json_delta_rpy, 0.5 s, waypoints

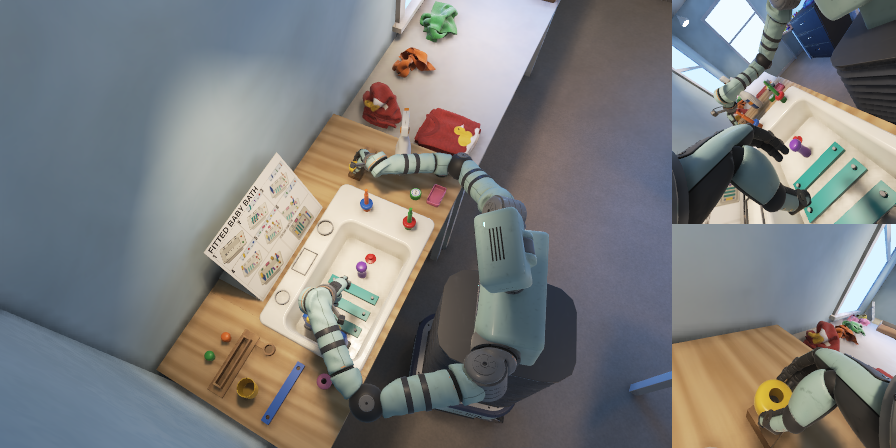R 581 -484 143, 47 6 -88, 14 -99 1, 37, tips 13 11 105, 17 61 105, 3 59 106. L 500 60 228, -1 0 -100, 26 97 0, 49, tips 13 -8 104, 18 -70 105, 4 -70 105. Base. Camera 299 498 1597, 18 -44 -88, -97 -24 -8

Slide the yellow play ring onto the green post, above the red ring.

{"right": {"position": {"x": -64.2, "y": 61.0, "z": 30.7}, "rotation": {"roll": 0.4, "pitch": 0.3, "yaw": 33.1}, "grip": 0.27, "thumb": {"thumb_x": 0.6, "thumb_y": 15.0, "thumb_z": -2.0}, "index": {"index_x": 0.1, "index_y": -8.7, "index_z": -1.9}, "middle": {"middle_x": 0.4, "middle_y": -5.8, "middle_z": -1.6}}, "left": {"position": {"x": 0.2, "y": 0.2, "z": -0.1}, "thumb": {"thumb_x": 0.1, "thumb_y": 0.2, "thumb_z": 0.0}, "index": {"index_x": -0.1, "index_y": 0.2, "index_z": 0.0}, "middle": {"middle_x": 0.1, "middle_y": -1.0, "middle_z": 0.0}}}
